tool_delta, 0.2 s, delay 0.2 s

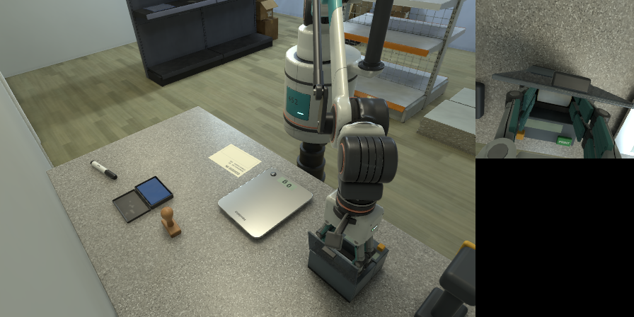R 174 553 361, 0 100 0, -63 0 77, 62. Camera 625, -4 62 78, 100 7 0

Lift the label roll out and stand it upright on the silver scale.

R500500507
